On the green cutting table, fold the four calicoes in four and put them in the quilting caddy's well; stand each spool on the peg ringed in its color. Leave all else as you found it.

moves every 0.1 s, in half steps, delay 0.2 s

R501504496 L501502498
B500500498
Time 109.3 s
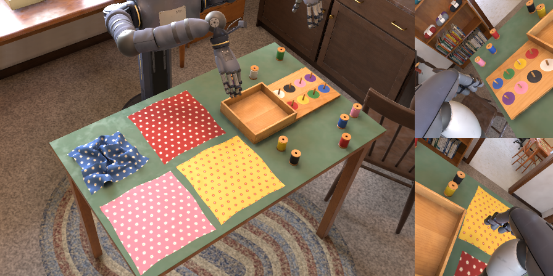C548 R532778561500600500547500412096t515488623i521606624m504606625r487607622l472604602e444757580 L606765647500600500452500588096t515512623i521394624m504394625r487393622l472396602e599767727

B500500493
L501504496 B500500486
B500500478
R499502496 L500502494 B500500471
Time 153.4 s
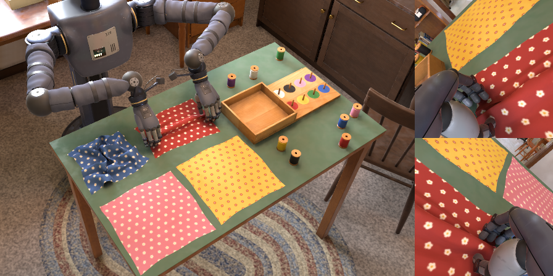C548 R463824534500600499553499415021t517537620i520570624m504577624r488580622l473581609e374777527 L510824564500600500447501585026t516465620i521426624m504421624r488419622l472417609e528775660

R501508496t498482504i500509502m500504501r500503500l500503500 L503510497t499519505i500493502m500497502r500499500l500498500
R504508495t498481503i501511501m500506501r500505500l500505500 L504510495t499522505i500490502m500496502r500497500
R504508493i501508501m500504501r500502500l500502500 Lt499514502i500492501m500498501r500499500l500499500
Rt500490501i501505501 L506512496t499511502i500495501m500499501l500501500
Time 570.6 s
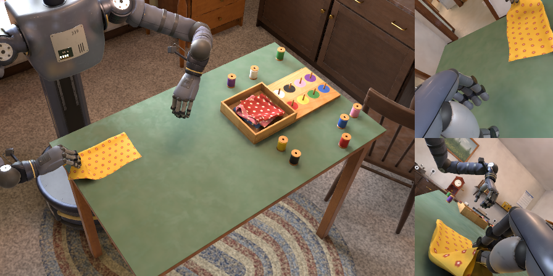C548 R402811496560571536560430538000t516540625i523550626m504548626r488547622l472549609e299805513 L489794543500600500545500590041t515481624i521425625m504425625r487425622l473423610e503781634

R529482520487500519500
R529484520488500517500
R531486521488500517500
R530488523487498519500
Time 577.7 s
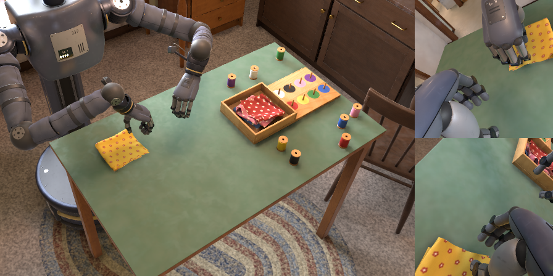C548 R449809530485598490585518549029t515525624i521569625m504569625r487570621l473572610e366785496 L489794543500600500545500590041t515481624i521425625m504425625r487425622l473423610e503781634

R467476466501516496500e461482478
R464476462502518494500e454486480
R462478462500518494500 L498502499501502498500
R460482463499516496500 L492504497501506498500
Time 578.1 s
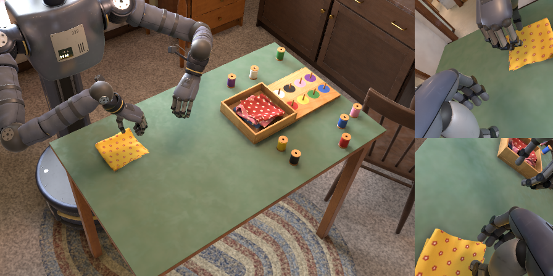C548 R445804525488599493591514539029t515525624i521569625m504569625r487570621l473572610e359783492 L489794543499600500545500590041t515481624i521425625m504425625r487425622l473423610e503781634

R460482461501516496500 L487504494500510500500
R459482460501516496500 L480504489500510500500
R459484460501516496500 L473506486500510500500
R458486462500516494500 L463506485501512498500
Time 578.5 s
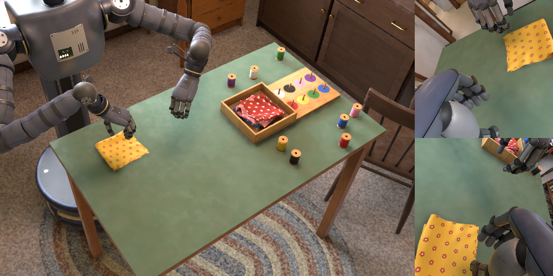C548 R436798515492600495596509525029t515525624i521569625m504569625r487570621l473572610e348782489 L488794542500600500548500588041t515481624i521425625m504425625r487425622l473423610e503781632

R458486462500516494500 L457506483501512498500
R456486462499516496500 L452508479500510500500
R455488464501516496500 L449510476500510500500
R455490464502516494500 L447508476500512500500
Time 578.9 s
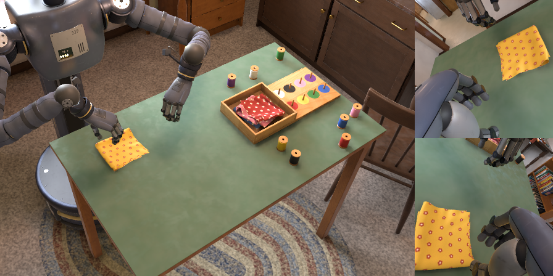C548 R427794507495600496599505513029t515525624i521569625m504569625r487570621l473572610e337781488 L481795539501600501555499583041t515481624i521425625m504425625r487425622l473423610e503783627

R455490464502516494500 L447508476500512500500
R454488463499518496500 L446508477501510498500
R455490465499518496500 L446510477503510499500
R455490465501516496500 L446510477502512501500
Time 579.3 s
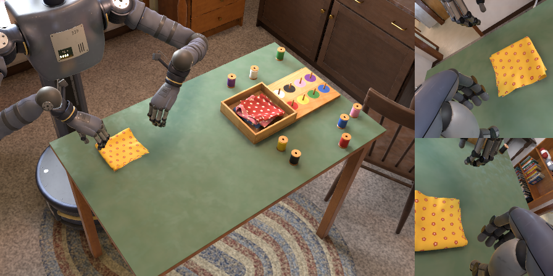C548 R418791499499600497600501502029t515525624i521569625m504569625r487570621l473572610e324780488 L470796533501600501562499579041t515481624i521425625m504425625r487425622l473423610e501785619

R453492465501516496500 L447510476500512500500
R453492465500516494500 L447512476500512500500
R452492467500516494500 L447512476500510500500
R452492469501516496500 L446512477500510500500
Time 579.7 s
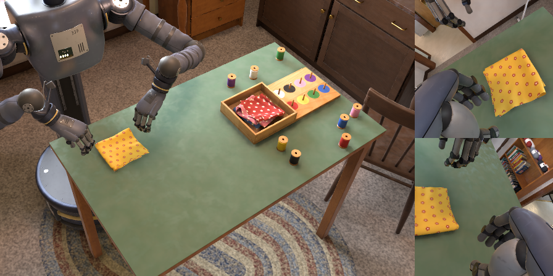C548 R409789492502600497600498490029t515525624i521569625m504569625r487570621l473572610e312778490 L460798529502600502567498574041t515481624i521425625m504425625r487425622l473423610e498786610

R452492469501516496500 L449512476500510500500
R453492469500516494500 L449514476500512500500
R453494471499516496500 L449514476500512500500
R457494477501512496500 L449516476500512500500
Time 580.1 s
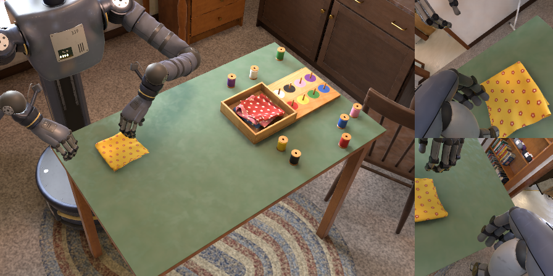C548 R398787484506600497597494477029t515525624i521569625m504569625r487570621l473572610e299774494 L447800523502600502574497568041t515481624i521425625m504425625r487425622l473423610e494788601

R463494479501508498500 L449518476500510500500
R470496483 L451520477500510500500
R474498485 L451520477501510498500
R480500489 L455522476499510497500
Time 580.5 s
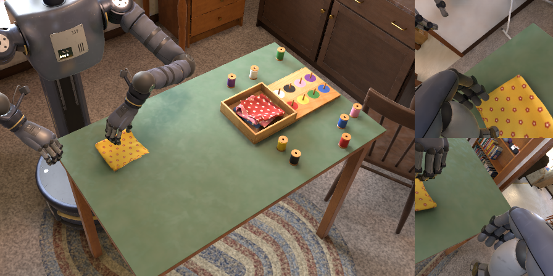C548 R389785479509600497594491468029t515525624i521569625m504569625r487570621l473572610e289769499 L436803518502600502579497561041t515481624i521425625m504425625r487425622l473423610e488789592

R486500493 L461522478498508499500
R492502497 L468520483499506502500
L475518487
R500502500 L482514490
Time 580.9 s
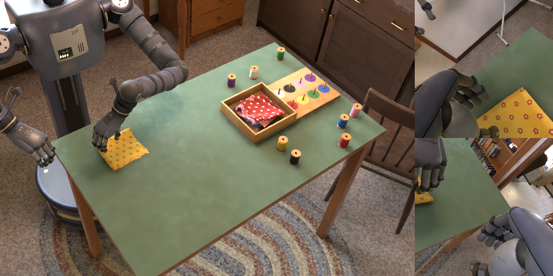C548 R385784476508600497594491468029t515525624i521569625m504569625r487570621l473572610e285767501 L427807513504600502583496555041t515481624i521425625m504425625r487425622l473423610e483791585

L486512493
hold
hold
hold
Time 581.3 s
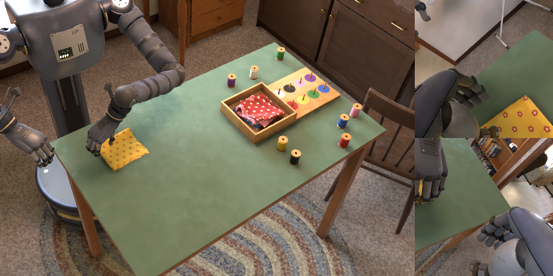C548 R384784476508600497594491468029t515525624i521569625m504569625r487570621l473572610e284766501 L423810510503600502584496554041t515481624i521425625m504425625r487425622l473423610e480792583

L500502500
hold
L500510500
L499522502500498500500
L499532502
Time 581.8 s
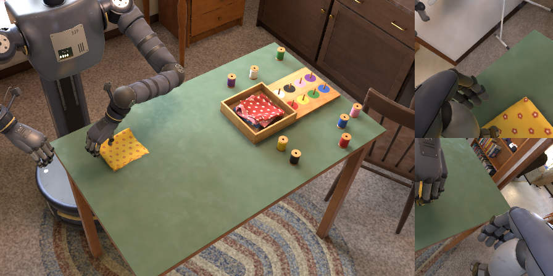C548 R384784476508600497594491468029t515525624i521569625m504569625r487570621l473572610e284766501 L422811510503600502584496554041t515481624i521425625m504425625r487425622l473423610e480792583

L500536500
L500536500
L500534500
L500528500
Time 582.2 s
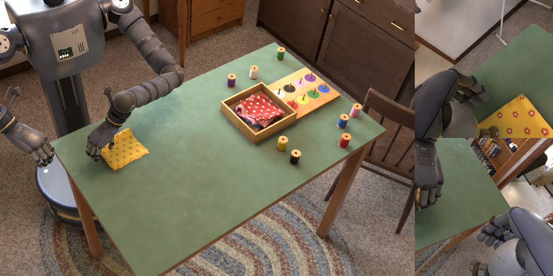C548 R384784476508600497594491468029t515525624i521569625m504569625r487570621l473572610e284766501 L422817510503600502583496555041t515481624i521425625m504425625r487425622l473423610e479794585

L500522500
L502518501
L502512501
Lt500497500i500501500r500505500l500506500
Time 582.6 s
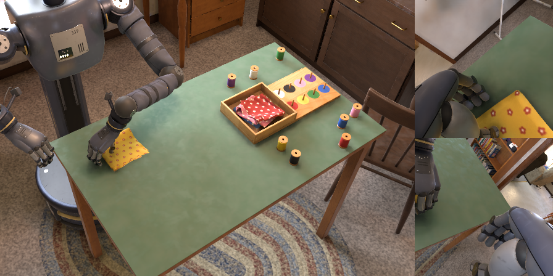C548 R384784476508600497594491468029t515525624i521569625m504569625r487570621l473572610e284766501 L422822510503600502583496555041t515481624i521425625m504425625r487425622l473423610e478797586

L501504503t501491499i500504500m500501500
Lt500498500i500501500m500500501r500505500
L502502501t501490498i500505499m500503500l500502500
L504502501t501484496i500509498m500506499r500502500l500502500
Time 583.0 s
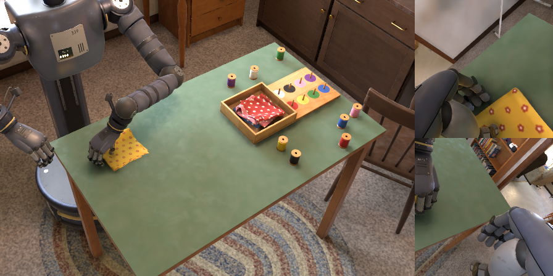C548 R384784476508600497594491468029t515525624i521569625m504569625r487570621l473572610e284766501 L422823511503600502583496555035t515476624i521427625m504426625r487429622l473428610e478798587

Lt502474492i499514497m501509498r500502500
L503502503t501483494r500503500l500503500
Lt501486495i500509498m500506499r500504500l500504500
L503502503t501492497i500507498m500506499r500505500l500505500
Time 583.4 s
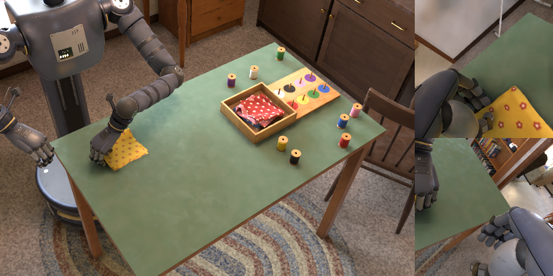C548 R384784476508600497594491468029t515525624i521569625m504569625r487570621l473572610e284766501 L423823511503600502583496555012t516461620i521436623m504431624r487431622l473430610e479798587

Lr500504500
L504502501t501490496i500510497m500505499r500504500l500504500
Lt501491497i500510498r500503500
L503502503t501489496i499511497m500503500r500503500l500503500
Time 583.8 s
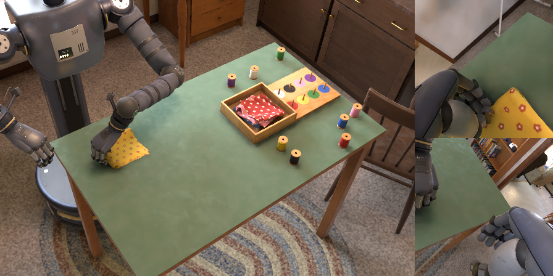C548 R384784476508600497594491468029t515525624i521569625m504569625r487570621l473572610e284766501 L423823511503600502583496555000t517452618i521439623m504439623r487437622l473435610e479798588

L503502503t501489495i499513496m500503500r500503500l500503500
Lt501487494i499514495m500504499r500503500l500503500
L504502501m500504499r500503500l500503500
Lt501486494i499515495m500504499
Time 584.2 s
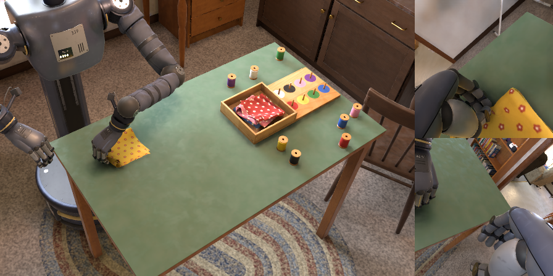C548 R384784476508600497594491468029t515525624i521569625m504569625r487570621l473572610e284766501 L424823512503600502583496555000t517451619i521439624m504441623r487440622l473439610e479798588

L503502503t502486493m500505499r500502500
L503502503t502485493i500516495l500501500
Li500517494m501506498r500502500l500502500
L501502503t502484492
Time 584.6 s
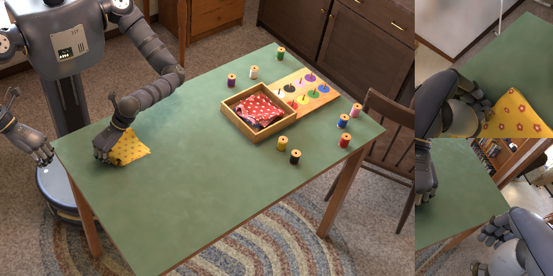C548 R384784476508600497594491468029t515525624i521569625m504569625r487570621l473572610e284766501 L425823512503600502583496555000t516451620i520440625m504443624r487444622l472441610e480798589

Lt502483491i499517493r500502500l500502500
Lm500506498
hold
Lt503482491
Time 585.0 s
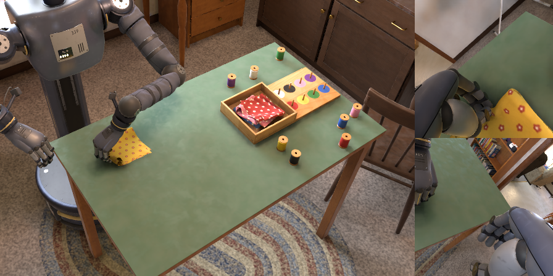C548 R384784476508600497594491468029t515525624i521569625m504569625r487570621l473572610e284766501 L425823512503600502583496555000t516452620i521442625m505443624r487446622l472444610e480798589

Lt503485492r500501500l500501500
Li499513495m500504498
Lm500505498
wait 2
Lt504484492l500501500
L500498500r500501500
L500494500i499514494
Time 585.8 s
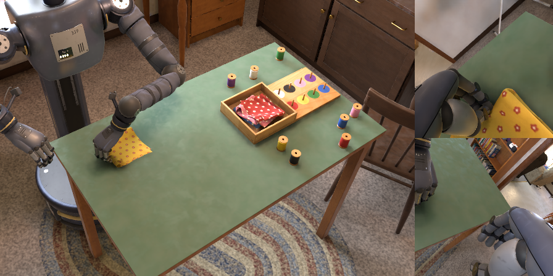C548 R384784476508600497594491468029t515525624i521569625m504569625r487570621l473572610e284766501 L425823512503600502583496555000t515449619i521445624m504446623r487447622l472445610e480798589

L502488501m501505498
L504482501i498515494
L505476504m501506498l500501500
L507472504t504484491
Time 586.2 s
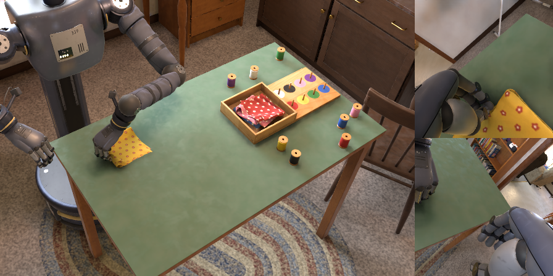C548 R384784476508600497594491468029t515525624i521569625m504569625r487570621l473572610e284766501 L425821512503600502583496555000t515448619i523445625m504446624r487448622l472446610e480797589

L510470508r500501500
L510470508
L507480504i499516493
hold
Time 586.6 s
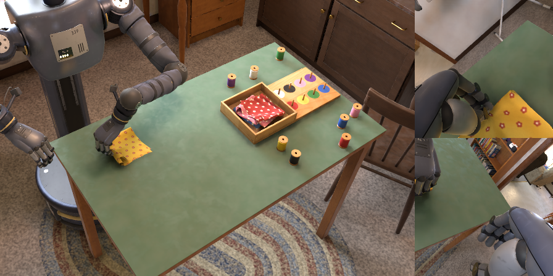C548 R384784476508600497594491468029t515525624i521569625m504569625r487570621l473572610e284766501 L426815513503600502583496555000t515449620i521444625m505446624r487448622l472447610e482795588

hold
Li497514494
hold
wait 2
Lt504483491
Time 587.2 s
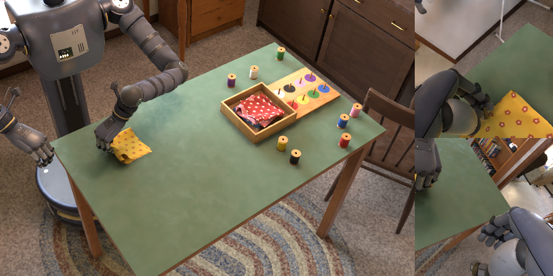C548 R384784476508600497594491468029t515525624i521569625m504569625r487570621l473572610e284766501 L427813514503600502583496555000t515449620i523446625m505446624r487449622l472447610e483793588

L498506499
L494512498
L489520494m500506497
L486524491
L486526491
L486526491
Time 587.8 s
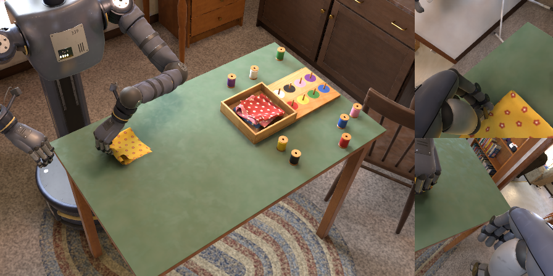C548 R384784476508600497594491468029t515525624i521569625m504569625r487570621l473572610e284766501 L426815513503600502583496555000t515448620i522445625m505446624r487449622l472447610e482794588

L486526491498500499500
L488522492
L491516495t504485492i498514494m500505498
L495508496t502497498i499506497m500500499r500495500l500495500
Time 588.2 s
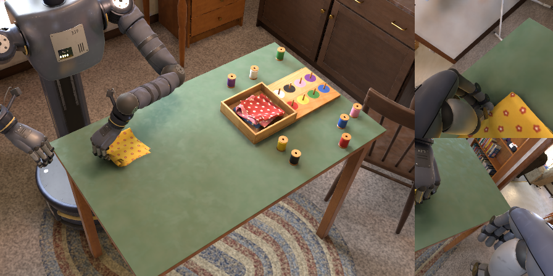C548 R384784476508600497594491468029t515525624i521569625m504569625r487570621l473572610e284766501 L424819512503600502583496555000t515448620i522445625m504446624r487449622l472447610e479796587

L499504497t501514503i500496500m500493501r500489500l500491500
Lt501522504i500491500m500490501r501492499l500488500
L500500500t501519505i500494501m500493502r500493500l500494500
L500496500t500518502i499488500m500489500r500491500l500489500
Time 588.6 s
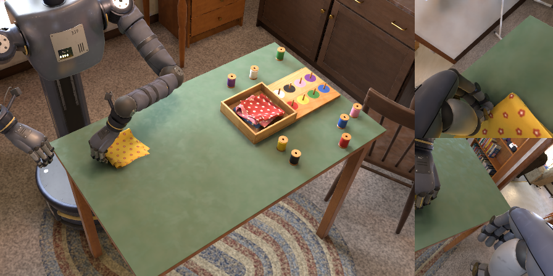C548 R384784476508600497594491468029t515525624i521569625m504569625r487570621l473572610e284766501 L422822510503600502583496555000t514451620i522444625m504445624r487444622l472442610e478797586

L500490500t500517501i499485500m500487500r500487500l500485500
L501486503m500487500l500486500
L501486503t500508500r500490500l501492499
L503488503
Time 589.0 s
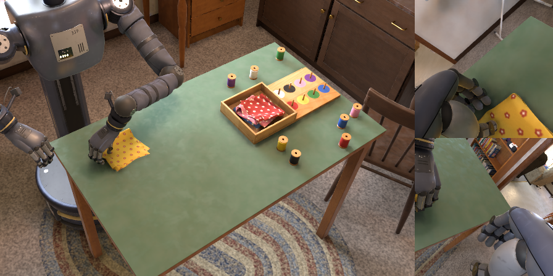C548 R384784476508600497594491468029t515525624i521569625m504569625r487570621l473572610e284766501 L422821510503600501583496555030t515476625i521430625m504430625r488432622l472428610e478797586

L503490503
L505494504
hold
hold
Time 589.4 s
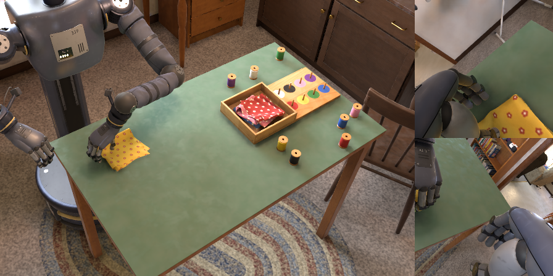C548 R384784476508600497594491468029t515525624i521569625m504569625r487570621l473572610e284766501 L422817511503600501583497555045t515483625i521423625m504423625r488422622l473420609e479795586

hold
hold
L503510499499498504500
L506520496497498508500
L505524498498498506500
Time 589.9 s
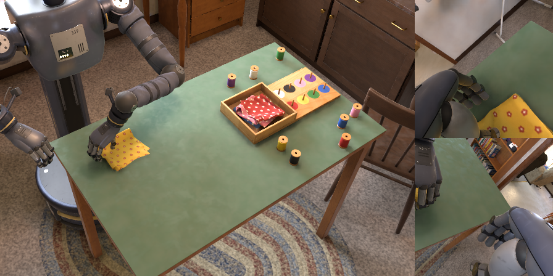C548 R384784476508600497594491468029t515525624i521569625m504569625r487570621l473572610e284766501 L423817511503600501583497555046t515484625i521423625m504423625r488422622l473420609e480795586

L502524501
L500520500
L500516500
L500510500
